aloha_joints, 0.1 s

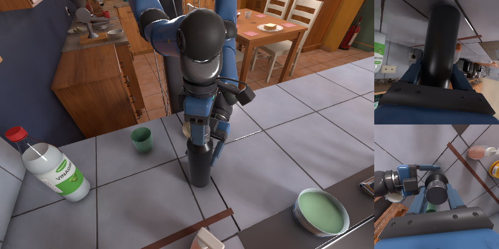R joints -2 58 50 0 -107 129, 721 -196 242, 0 1 -100, 79 -61 0, 48. L joints -26 40 39 52 -28 -60, 716 -193 124, 56 -70 -44, 78 63 0, 69. Torso joints 760. Camera 989 -322 559, -68 23 -70, 37 93 -5
[-0.460, 0.706, 0.686, 0.916, -0.497, -1.055, 0.73, -0.029, 1.008, 0.865, 0.005, -1.872, 2.257, 0.51, 0.760]

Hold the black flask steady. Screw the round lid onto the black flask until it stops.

[-0.460, 0.698, 0.701, 0.904, -0.502, -1.041, 1.00, -0.030, 1.004, 0.873, 0.005, -1.878, 2.250, 0.39, 0.760]
